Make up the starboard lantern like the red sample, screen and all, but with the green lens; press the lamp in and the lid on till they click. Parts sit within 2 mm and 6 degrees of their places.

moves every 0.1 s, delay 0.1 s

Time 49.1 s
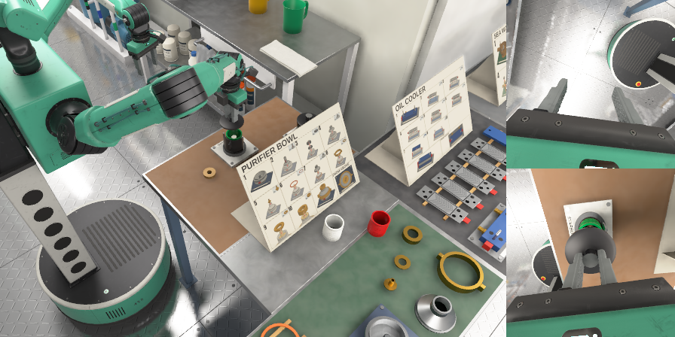C549 R479736516500600499572499431023e457641434 L397733583500600500445500416071e326671644

R499512501e509511502
hold
hold
hold
hold
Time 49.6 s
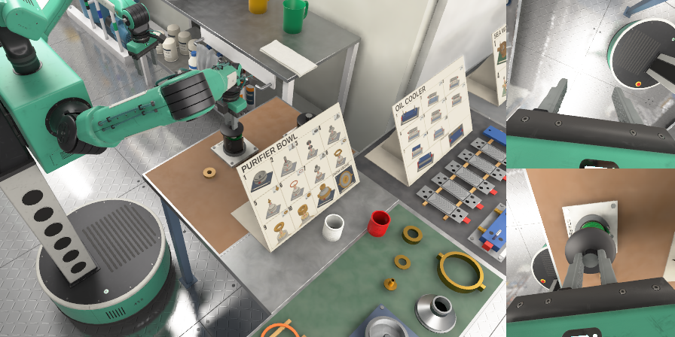C549 R479743516500600500572500431023e460645435 L396733583500600500445500416071e326671644

hold
R499499499
R500500499
hold
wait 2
R501499500
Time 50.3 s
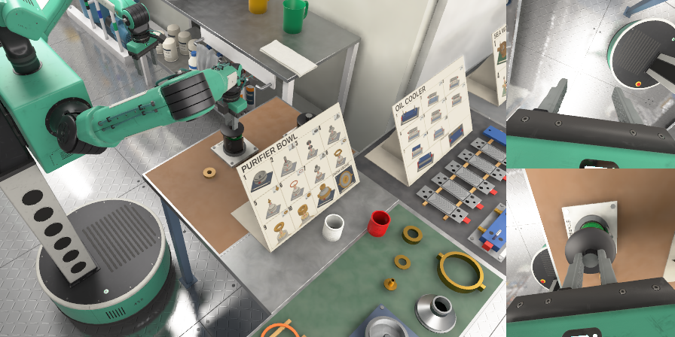C549 R479743516500600500572500431023e461645435 L396733583500600500445500416071e326671644

R503501500
R503505499
R500507499
R499504500
R498501500
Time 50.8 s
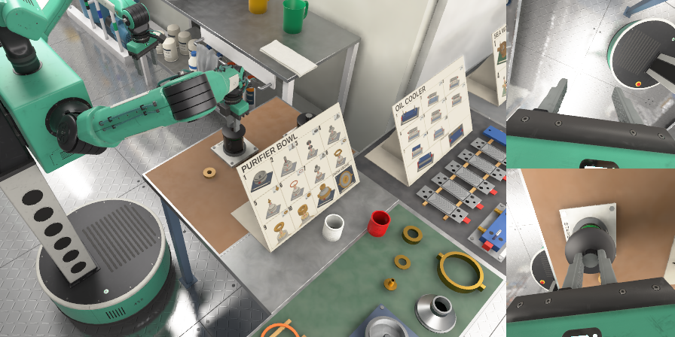C549 R480746516500600500572500431023e461646436 L397733583500600500445500416071e326671644

hold
hold
R499499500500500499500
R500501500
R499503500
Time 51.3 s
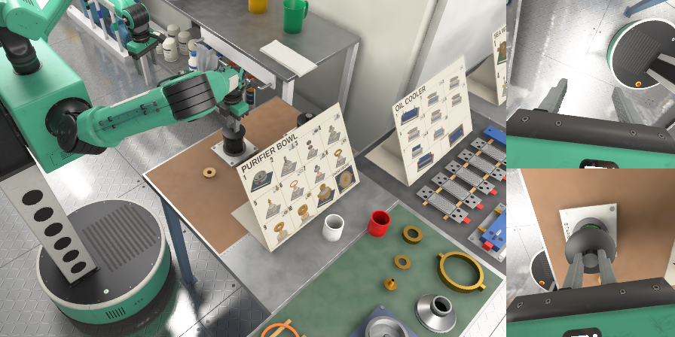C549 R480746516501600500572499431023e462646436 L396733583500600500445500416071e326671644

R499505500
R499507500
R499508500
R499508499
R499510499
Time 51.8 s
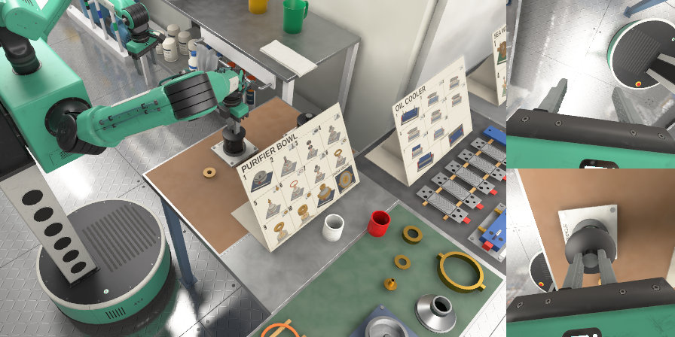C549 R480749516501600500572499431023e462647437 L396733583500600500445500416071e326671644

hold
hold
R499505499
R499501499
R499498499
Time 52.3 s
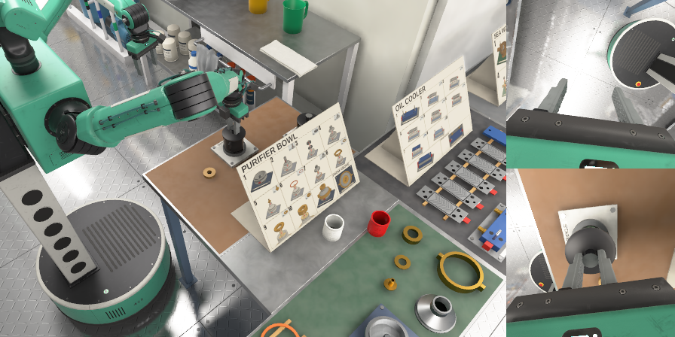C549 R480749516501600500572499431023e462647437 L396734583500600500445500416071e326671644

R499496500
hold
hold
hold
R498498500
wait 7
R498498500500500500513
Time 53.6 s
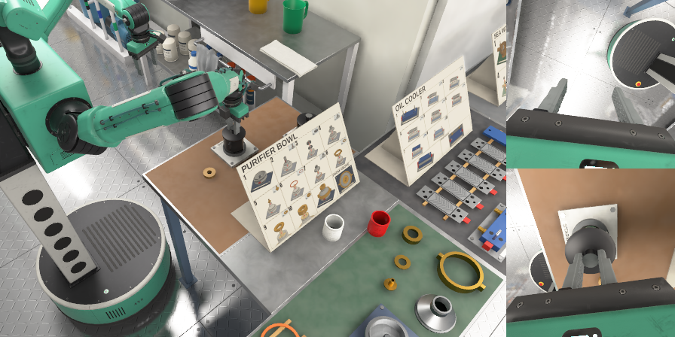C549 R480749516501600500572499431023e462647437 L397733583500600500445500416071e326671644

R498499500
R499499500
R499493500
R499481500
R498469499
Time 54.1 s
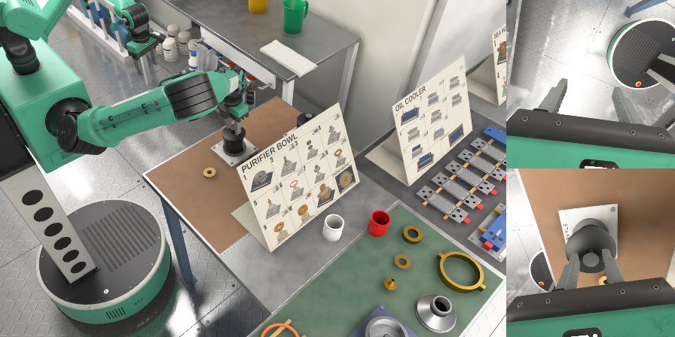C549 R480748517501600500572499431036e462646437 L396733583500600500445500416071e326671644

R497460499500500501512
R491457496
R483457491500500500526
R475465486500500500500
R470475483500500500507
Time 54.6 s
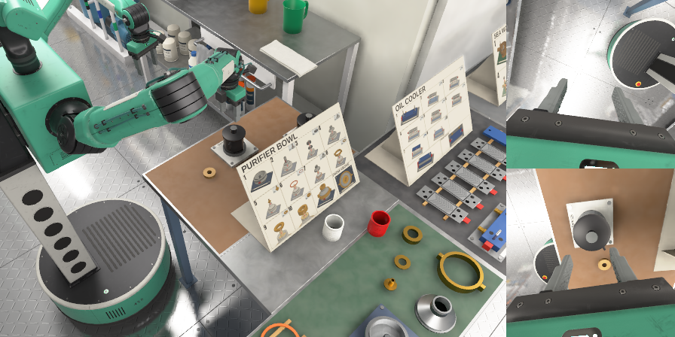C549 R477728515500600500572500431063e456641429 L396733583500600500445500416071e326671644

R472486485
R479492489
R487496494
R494497497
hold
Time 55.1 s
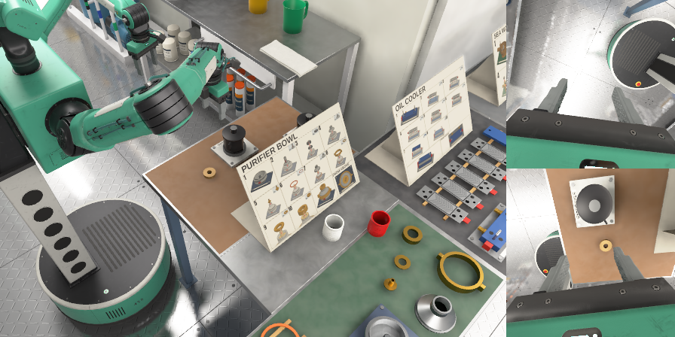C549 R465721508501600501572500431070e450639419 L396733583500600500445500416071e326671644

hold
hold
hold
hold
hold
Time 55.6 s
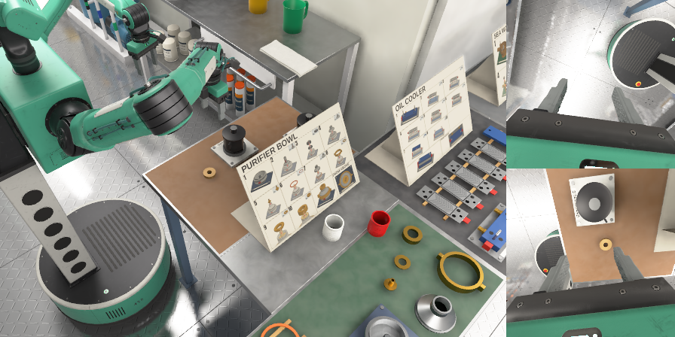C549 R465720508500600500572500431070e450639419 L396733583500600500445500416071e326671644

hold
hold
hold
hold
hold
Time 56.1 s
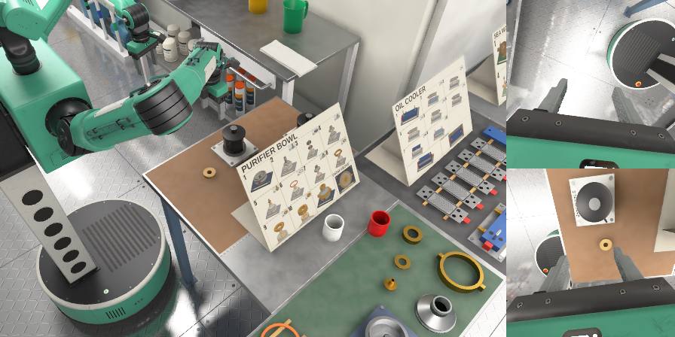C549 R465720508500600500572500431070e450639419 L396733583500600500445500416071e326671644

done
